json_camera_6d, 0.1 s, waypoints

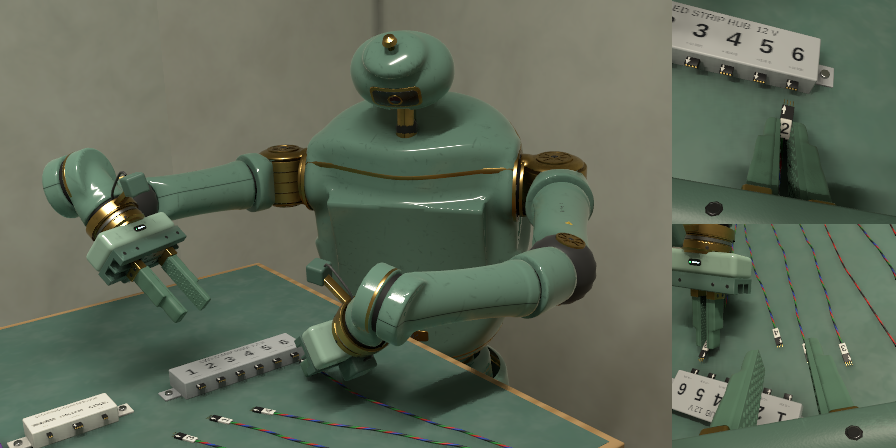R -178 96 941, 68 71 -20, -50 25 -83, 34. L -27 184 1024, -42 46 78, 81 -19 55, 8. Camera 483, -3 -96 -28
{"right": {"position": [-0.178, 0.096, 0.941], "rotation": [0.538, -0.661, -0.523, -0.500, 0.249, -0.830], "gripper": 0.034}, "left": {"position": [-0.027, 0.184, 1.024], "rotation": [-0.403, -0.866, 0.294, 0.814, -0.193, 0.547], "gripper": 0.008}}

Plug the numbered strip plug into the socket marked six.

{"right": {"position": [-0.179, 0.096, 0.941], "rotation": [0.534, -0.656, -0.534, -0.512, 0.252, -0.821], "gripper": 0.034}, "left": {"position": [-0.031, 0.182, 1.029], "rotation": [-0.406, -0.865, 0.296, 0.814, -0.194, 0.548], "gripper": 0.000}}
